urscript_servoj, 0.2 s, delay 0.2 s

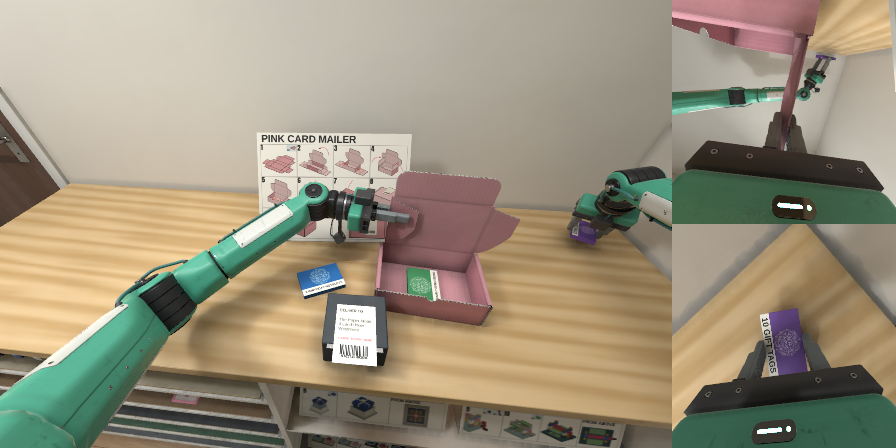R joints 89 53 -103 50 -95 58 -146, 763 -652 48, 35 -22 -91, -54 -84 0, 53. L joints 58 16 -58 76 133 -53 103, 639 -117 168, -14 -99 -4, 99 -15 4, 8. Torso joints 614. Base. Camera 140 4 555, 76 5 -64, 7 -100 0
servoj([1.5558, 0.9294, -1.7935, 0.8733, -1.6637, 1.0159, -2.5509]) # right
rq_move(132) # right
servoj([1.0137, 0.2875, -1.0092, 1.3276, 2.3221, -0.9166, 1.8061]) # left
rq_move(237) # left
set_torso([0.614])
set_base([0.000, 0.000, 0.0000])

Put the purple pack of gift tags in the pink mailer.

servoj([1.7292, 1.1025, -1.8692, 1.2931, -1.7486, 1.1051, -2.4029]) # right
rq_move(155) # right
servoj([1.0206, 0.2901, -1.0189, 1.3269, 2.3128, -0.9158, 1.8148]) # left
rq_move(255) # left
set_torso([0.611])
set_base([0.000, 0.000, 0.0001])
